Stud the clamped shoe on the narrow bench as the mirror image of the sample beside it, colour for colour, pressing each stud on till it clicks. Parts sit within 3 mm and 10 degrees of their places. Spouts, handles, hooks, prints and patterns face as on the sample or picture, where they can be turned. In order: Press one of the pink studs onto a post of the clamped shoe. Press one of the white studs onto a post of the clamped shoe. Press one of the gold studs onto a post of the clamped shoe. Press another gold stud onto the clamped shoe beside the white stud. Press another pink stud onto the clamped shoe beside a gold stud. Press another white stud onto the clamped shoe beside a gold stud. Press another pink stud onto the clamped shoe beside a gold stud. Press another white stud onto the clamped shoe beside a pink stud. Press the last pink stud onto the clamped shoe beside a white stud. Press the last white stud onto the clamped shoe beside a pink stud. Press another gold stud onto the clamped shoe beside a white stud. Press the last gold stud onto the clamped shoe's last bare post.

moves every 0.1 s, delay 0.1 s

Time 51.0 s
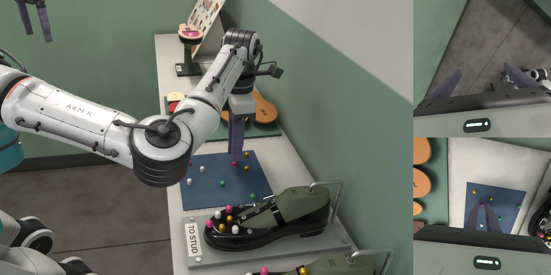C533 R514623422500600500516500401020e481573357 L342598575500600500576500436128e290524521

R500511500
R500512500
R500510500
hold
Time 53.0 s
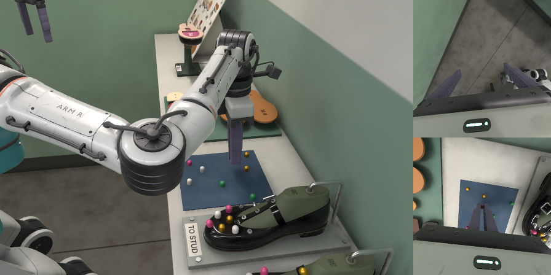C533 R513620411506600501516500401009e476564341 L342598575500600500576500436128e290524521

R497486452502500491500
R497486452502500491500e459431456
R497486451502500491500
R498487451502500491500
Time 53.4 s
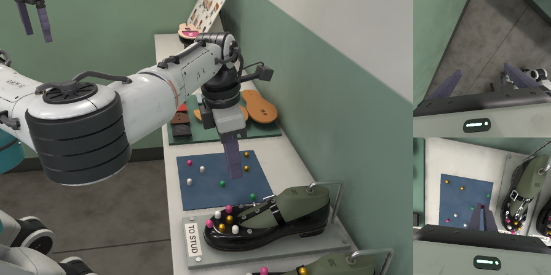C533 R512614390520598505516501401009e458535321 L342599575500600500576500436128e290524521

R498488452501500492500
R499490455501501493500
R501496465501501495500
R502502477500500497500
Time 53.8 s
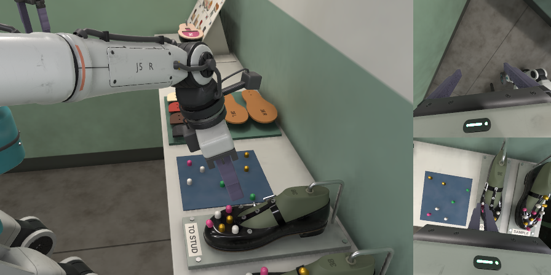C533 R511609370532594507516502401009e439523313 L342598575500600500576500436128e290524521

R502503489
hold
R500500500500500500500
R500500500
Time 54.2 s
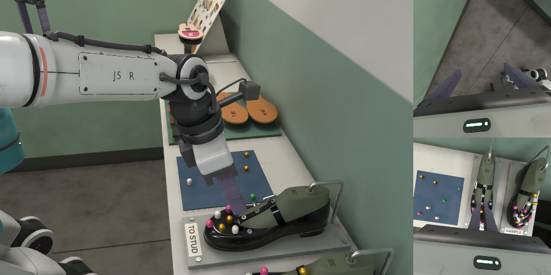C533 R511610366534594507516502401009e437523312 L342598575500600500576500436128e290524521

hold
R500501500
R502506501
R504511501
R505511501
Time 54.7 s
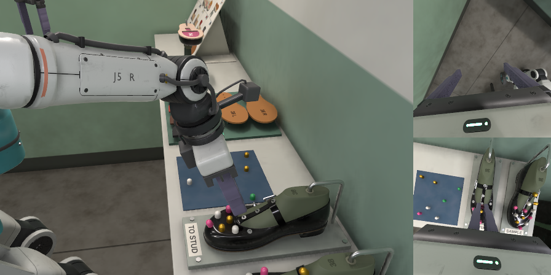C533 R512611366534594507516502401009e438523312 L342598575500600500576500436128e290524521

R504509500
R503508500
R502507501
R502507501
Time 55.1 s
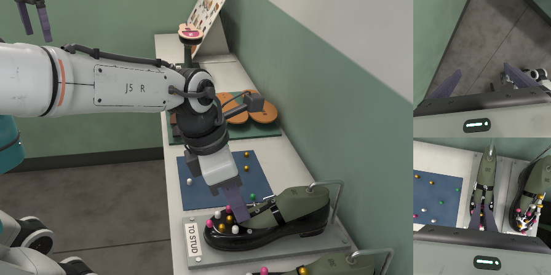C533 R513615366534594507516502401009e440524313 L342598575500600500576500436128e290524521

R503511501
R504514501
R505516501
R505517501
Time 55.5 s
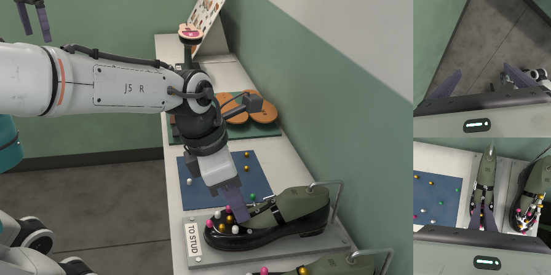C533 R514615366535594507516501401009e441524313 L342599575500600500576500435128e290524521

hold
hold
R502509500500500501510
R500502500500500501506
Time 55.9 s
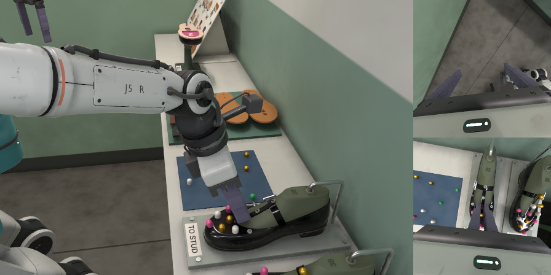C533 R514615366535594507516501401009e441524313 L342599575500600500576500436128e290524521

R500501500
R500499500
hold
hold
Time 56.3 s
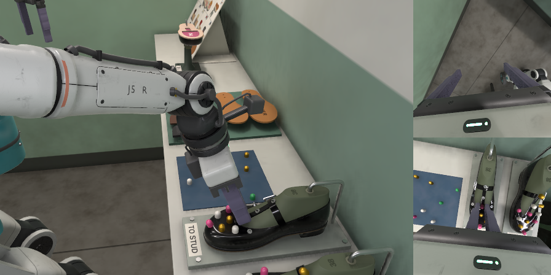C533 R513615366534594507516501401015e441524313 L342598575500600500576500436128e290524521

hold
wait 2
R497493501
R492488504500500501505
R485490514499500504500
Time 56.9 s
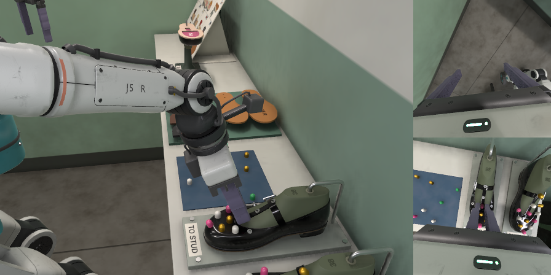C533 R512613367534594507516501401015e439523313 L342598575500600500576500436128e290524521

R480497526499500506500
R476505536498500509500
R474509541498500511500e537521514
R473511544498500512500e542531517
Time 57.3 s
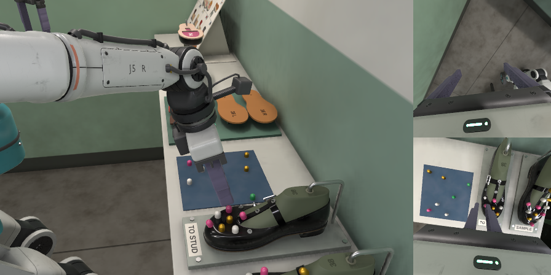C533 R503613379523597504516501401020e450528317 L342598575500600500576500436128e290524521

R474511543498500512500
R475513541498500511500
R476515538498500510500
R483515529499500507500
